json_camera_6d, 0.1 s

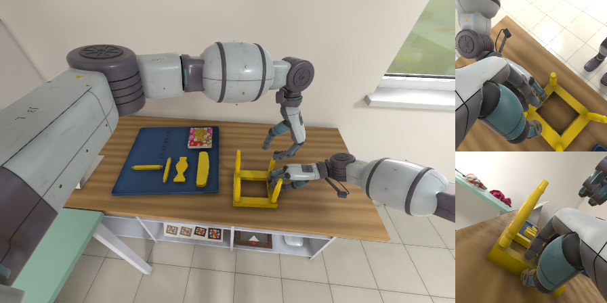R 196 143 766, -57 54 62, -82 -43 -38, 18, tips 21 38 153, 30 77 154, 6 77 154. L 156 -5 658, -49 57 65, -80 -59 -8, 26, tips 22 -34 153, 33 -81 155, 9 -81 155. Base. Head 6 46. Camera 685, 0 -70 -72
{"right": {"position": [0.196, 0.143, 0.766], "rotation": [-0.056, 0.723, -0.688, -0.820, -0.427, -0.382], "gripper": 0.018, "thumb": [0.021, 0.038, 0.153], "index": [0.030, 0.077, 0.154], "middle": [0.006, 0.077, 0.154]}, "left": {"position": [0.156, -0.005, 0.658], "rotation": [-0.340, 0.565, -0.752, -0.800, -0.594, -0.085], "gripper": 0.026, "thumb": [0.022, -0.034, 0.153], "index": [0.033, -0.081, 0.155], "middle": [0.009, -0.081, 0.155]}, "base": [0.000, 0.000, 0.000], "head": [0.105, 0.803]}

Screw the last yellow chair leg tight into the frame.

{"right": {"position": [0.196, 0.148, 0.770], "rotation": [-0.056, 0.717, -0.695, -0.827, -0.424, -0.370], "gripper": 0.016, "thumb": [0.021, 0.039, 0.153], "index": [0.030, 0.077, 0.154], "middle": [0.006, 0.073, 0.154]}, "left": {"position": [0.148, 0.010, 0.642], "rotation": [0.031, 0.666, -0.745, -0.806, -0.425, -0.413], "gripper": 0.026, "thumb": [0.022, -0.034, 0.153], "index": [0.034, -0.081, 0.155], "middle": [0.009, -0.081, 0.155]}, "base": [0.000, 0.000, 0.000], "head": [0.105, 0.803]}
